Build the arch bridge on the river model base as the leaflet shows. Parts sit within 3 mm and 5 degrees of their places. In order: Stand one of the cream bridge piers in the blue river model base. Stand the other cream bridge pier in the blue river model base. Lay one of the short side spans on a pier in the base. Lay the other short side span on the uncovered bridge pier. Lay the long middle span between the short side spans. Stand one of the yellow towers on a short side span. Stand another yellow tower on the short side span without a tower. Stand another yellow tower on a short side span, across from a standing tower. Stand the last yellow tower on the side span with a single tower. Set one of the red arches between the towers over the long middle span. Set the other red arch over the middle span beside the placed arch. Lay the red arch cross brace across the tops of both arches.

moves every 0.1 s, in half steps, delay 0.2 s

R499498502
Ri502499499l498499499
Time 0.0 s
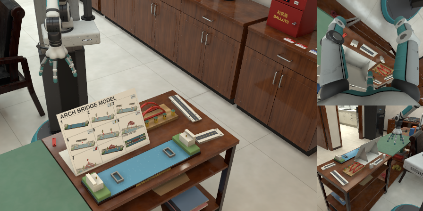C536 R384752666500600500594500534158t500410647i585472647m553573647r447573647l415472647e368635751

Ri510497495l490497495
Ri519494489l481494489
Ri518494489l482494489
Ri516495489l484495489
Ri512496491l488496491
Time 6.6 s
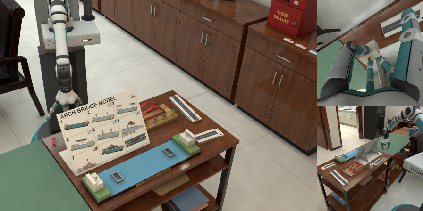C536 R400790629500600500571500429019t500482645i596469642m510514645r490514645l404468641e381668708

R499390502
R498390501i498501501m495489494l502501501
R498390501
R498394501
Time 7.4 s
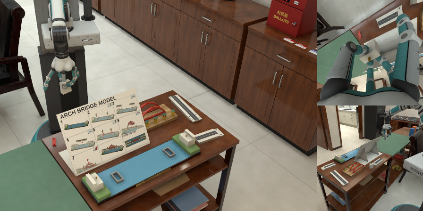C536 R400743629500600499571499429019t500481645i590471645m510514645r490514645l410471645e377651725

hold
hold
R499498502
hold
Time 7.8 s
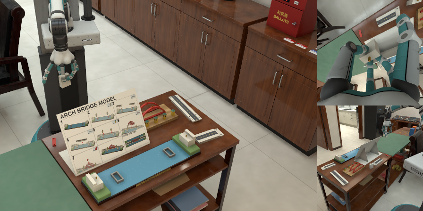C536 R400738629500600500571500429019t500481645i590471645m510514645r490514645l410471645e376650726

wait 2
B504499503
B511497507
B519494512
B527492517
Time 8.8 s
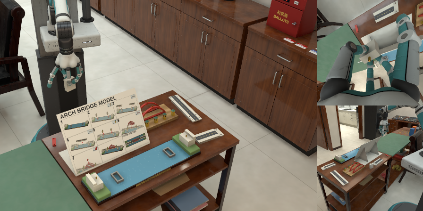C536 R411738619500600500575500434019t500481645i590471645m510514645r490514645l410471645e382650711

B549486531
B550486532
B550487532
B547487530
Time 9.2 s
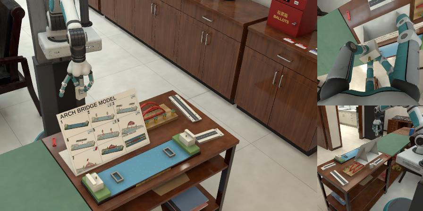C536 R426738605500600500580500440019t500481645i590471645m510514646r490514645l410471645e389650697

B544488528
B540489526
B534490522
B527492518
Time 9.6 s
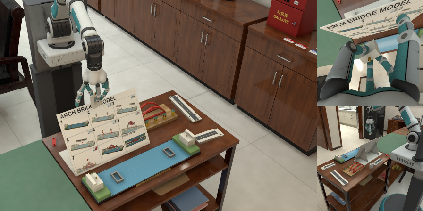C536 R446738589500600500585500448019t500481645i590471645m510514646r490514645l410471645e402650676

Rm497489494r502489495 B520494513
B513496508
hold
hold
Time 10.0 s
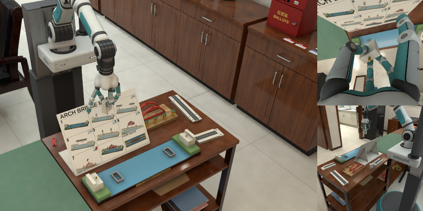C536 R456738583500600500588500452019t500481645i590471645m510514646r490514645l410471645e406649669

hold
hold
hold
R501516491500498500500
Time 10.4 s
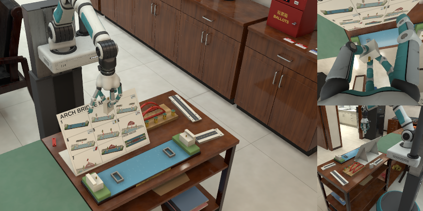C536 R457738583500600500588500452019t500481645i590471645m510514646r490514645l410471645e407649668

R504538484500492500500
R508568472500474500500
R513590460500456500500
R517604453500444500500t500515492m498489495
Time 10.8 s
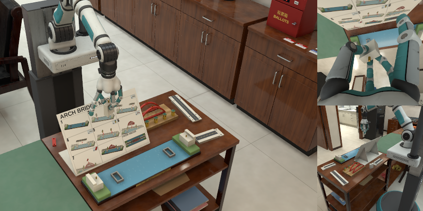C536 R458742581500600500589500455019t500481645i590471645m510514646r490514645l410471645e409652666

R518610449499436498500
R517612447499434498500
R517614445498434499500
R519614446498434501500
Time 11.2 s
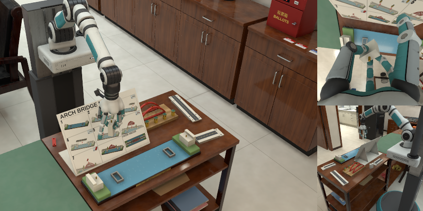C536 R462764571500600501600500492019t500481645i590471645m510514646r490514645l410471645e415666654

R520612448498434501500
R517606453498442499500
R511594461499452498500
R507570475499470498500
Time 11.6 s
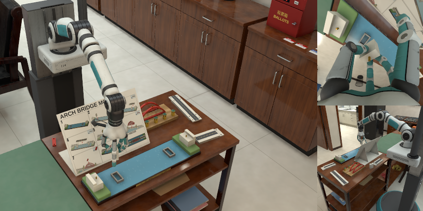C536 R467791558499600501590501544019t500481646i590471645m510514646r490514645l410471645e421696641

R503548489498488499500
R501522498
Rt500515491m499488494r502489495
hold
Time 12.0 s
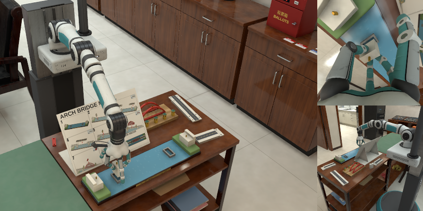C536 R468806553499600500580500560019t500481646i590471645m510514646r490514645l410471645e422710638

hold
R497502503
R497506503
R498508501
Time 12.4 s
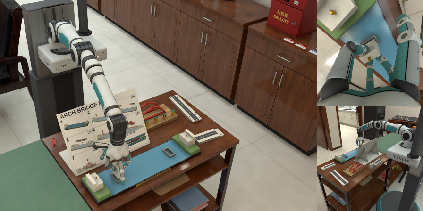C536 R469806553499600500580501560019t500481645i590471645m511513645r490514645l410471645e422710638

R498506501
R497506503
R497506503
hold
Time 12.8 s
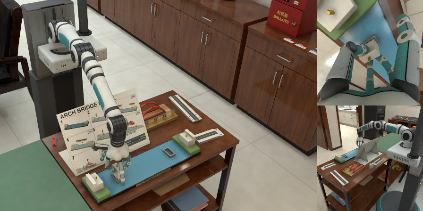C536 R469808553499600500580501560019t500481645i590471645m511513645r490514645l410471645e422711638

hold
hold
hold
hold
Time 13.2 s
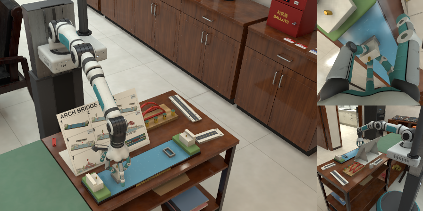C536 R469809553499600500580501560019t500481645i590471645m511513645r490514645l410471645e422712638

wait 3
R499502502
R499510502
R499512502
R499508502
R497504503
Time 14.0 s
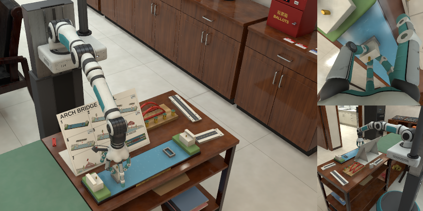C536 R469811553499600500580501560019t500481645i590471645m511513645r490514645l410471645e422714638

hold
hold
hold
Rt500512493m498492496r502492496
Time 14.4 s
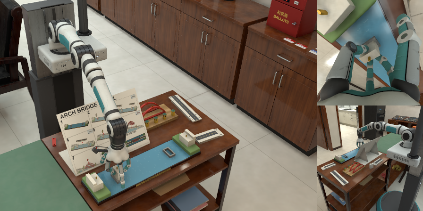C536 R469811554499600500580501560020t500480646i590471645m511514646r490514646l410471645e422714638

Rt500504498m500497499r500497499
Rt500499500m501500500r499500500
Rm501500500r499501500
Rm501501500
Rt500500499r499501500
Rt500498500m502502500r498502500
Rt500492500i508498496m506507500r494507500l492497496
Rt500491500i513496492m506508500r494507500l485495491
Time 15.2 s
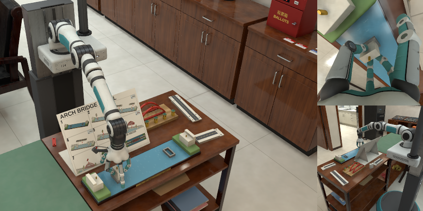C536 R469811554499600500580501560023t500479646i590471645m511515646r489516646l410471645e422714638

Rt500495501i516495490r496506501l482494488
Ri513496491m502503501
Ri510496492l491497492
R499494502i507497494l494498495
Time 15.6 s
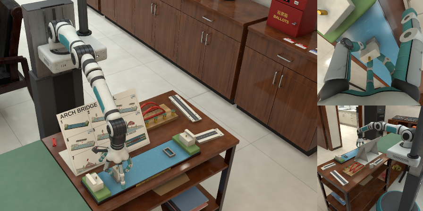C536 R469812554499600500580501560041t500471646i603467637m517523646r484522646l395466636e422714638

R499478502
R499458502
R498432507i501500499
R496414516
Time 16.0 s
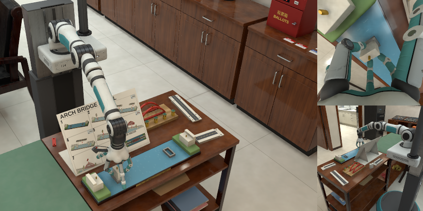C536 R469810554499600500580501560041t500471647i612463630m517523647r483523646l388464630e422712638

R497404532500506500500
R497404551500512500500
R496404568500524500500
R496404581502542499500
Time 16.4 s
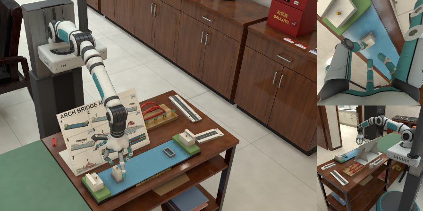C536 R469791558500600499582501557041t500471647i612463629m517523647r483523646l388464630e421689643

R495406594502554501500
R493412600502558501500
R492418605502558499500
R492426611502560499500
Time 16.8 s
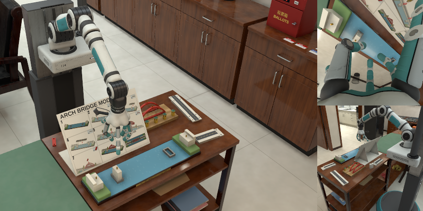C536 R468774573500600499594500534041t500471647i613463629m517523647r483523646l388464630e418670653

R492434616502560501500
R490442618502560501500
R488452623502560501500
R486462626502560499500
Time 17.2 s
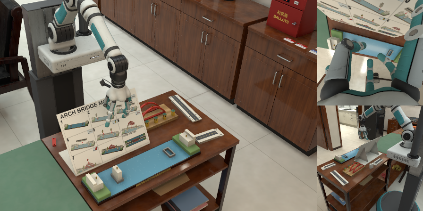C536 R466757600500600499599500486041t500471647i613463629m517523647r483523646l388464630e410646675

R487476627502560499500
R485488630502560501500
R485504630502560501500
R485520628502558499500
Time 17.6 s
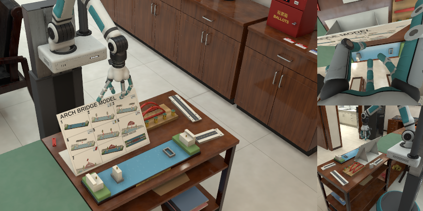C536 R464750627500600499583499445041t500471647i613463629m517523647r483523646l388464630e401636693

R485542622502556499500
R485562614502554499500
R484580599502542499500
R486594584502526499500
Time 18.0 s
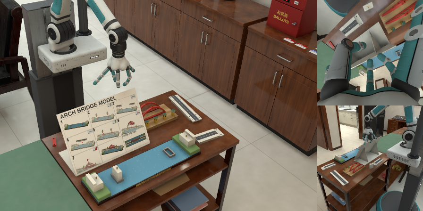C536 R461756653500600499553499415041t500471647i613463629m517523647r483523646l388464630e396633704

R489608568
R493618552
R494618535500500500500
R494612521
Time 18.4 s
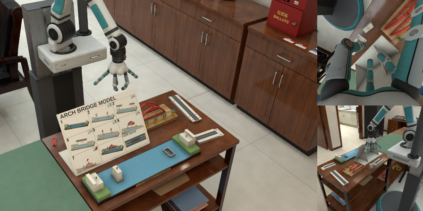C536 R459775669500600499538500408041t500471647i613463629m517523647r483523646l388464630e402635702

R495590510
R497562503501500498500
R498534501
hold
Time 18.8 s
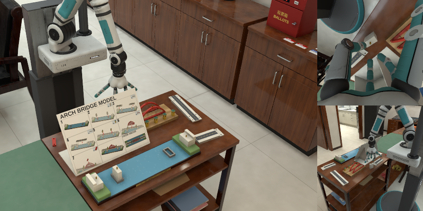C536 R458798674499600499538500408041t500471647i613463629m517523647r483523646l388464630e420643694

hold
hold
hold
R498500499
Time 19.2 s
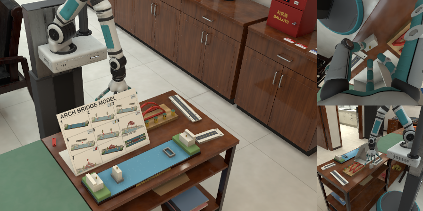C536 R458803674500600500538500408041t500471647i613463629m517523647r483523646l388464630e424646692

hold
R498498499
R498498499
hold
hold
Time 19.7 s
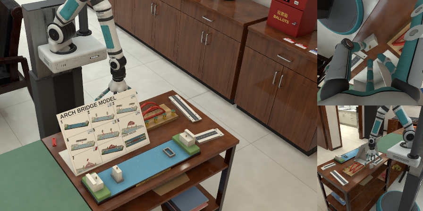C536 R458803674500600500538500408041t500471647i613463629m517523647r483523646l388464630e424646692

R499510502
R499524504
R499540502
R498550501
R498546501
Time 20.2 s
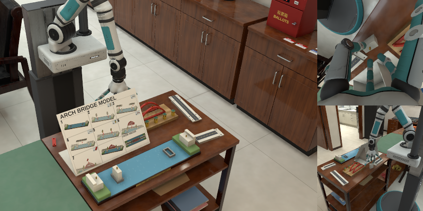C536 R459805674500600500538500408041t500471647i613463629m517523647r483523646l388464630e426648691

R498532501
R496514501
hold
hold
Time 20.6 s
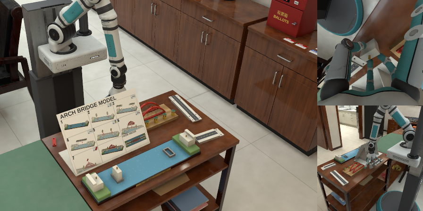C536 R459815675500600500538500408041t500471647i613463629m517523647r483523646l388464630e434655687

hold
Rt500502500m498499500r501499500
Rt500506500m496496500r503496500
Rt500509500m495493500r505493500
Rt500510500m494491500r506491500
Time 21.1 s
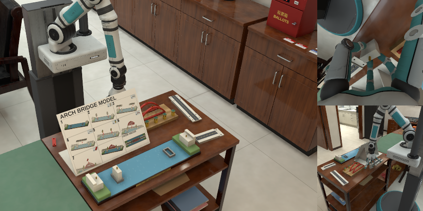C536 R459815675500600500538500408041t500471647i613463629m517523647r483523646l388464630e434655687

Rt500503499m498497499r501498499
Rt500508496i497501503m495494496r504494496l503501503
Rt500513493i494502505m493491494r507491494l506502505
Rt500516491i494502505m492489493r508489493
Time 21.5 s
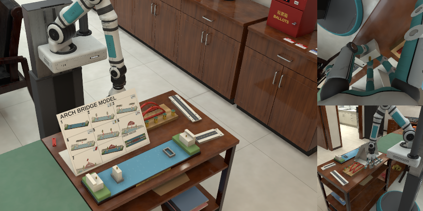C536 R459815675500600500538500408024t500480647i613463629m512516647r488516647l388464630e433655687

Ri494502505m493489494l506502505
R498486501t500514492i494502505l506502505
R498472501i494502505m494489494r506489494l506502505
R496458501i494502504l506502504
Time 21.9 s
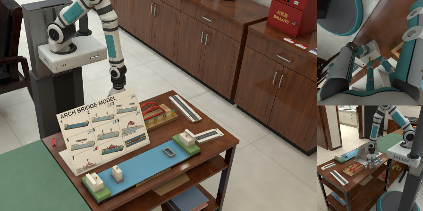C536 R459815675500600500538500408020t500482645i606465635m510515646r490515645l394466635e434655687

R496450501i494502504l504501503
R498454501
R498466499i495502503l503501502
R498482499l501500500
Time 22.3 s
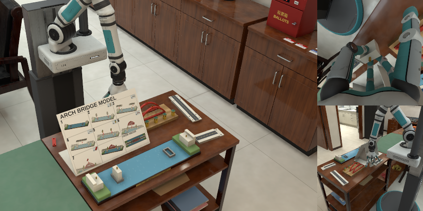C536 R459806675500600500538500408020t500482645i598468640m510515646r490515645l400468640e426648691

hold
Ri497501502m495489494l501500500
Ri497501501r505489494l504501502
Rl505502503 B500501500
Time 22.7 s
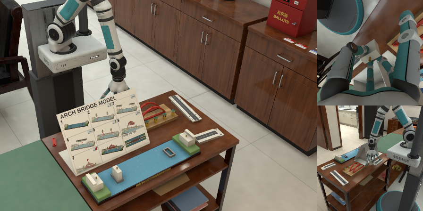C536 R458803674500600500538500408020t500482645i594470643m510515646r490515645l402468641e424646692

B500506500
Ri497501501l504501502 B500517500
B500530500
B500541500
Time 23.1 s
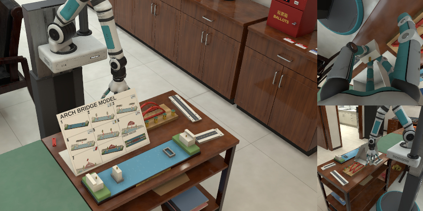C536 R460803676500600500538500408020t500482645i591471644m510515646r490515645l407470644e427646694

Rm495488494l502501501 B500548500
B499553500
B499556500
B500555500
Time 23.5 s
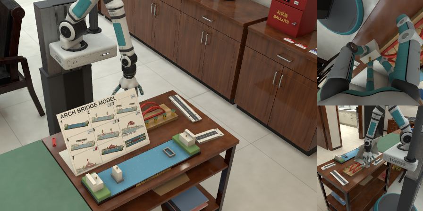C536 R474803686500600500538500408020t500482645i589471645m510515646r490515645l409470645e438646702

B500551500
B500544500
B500535500
Rr504488494l501500500 B500523501
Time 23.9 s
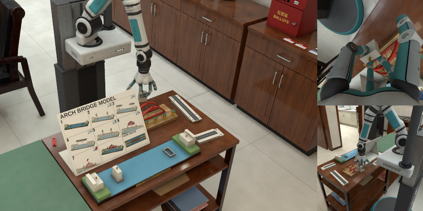C536 R493804700500600500538500408020t500482646i589471645m511515646r490515645l410471645e456646716

R496498499 B500511501
hold
hold
hold
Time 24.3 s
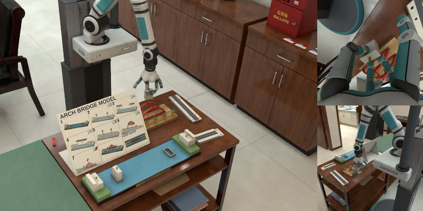C536 R499803705500600500538500408020t500482646i589471645m510515646r489515645l411471645e465646722

hold
R501482498
R505462488
R518448463
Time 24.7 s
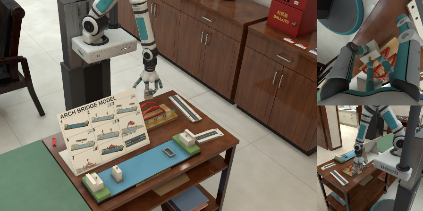C536 R499802704500600500538500408020t500482646i589471645m510515646r489514645l411471645e464646723

R533444438500504500500m496488494
R544452413500520500500
R549464399500536500500
R548476391500546500500
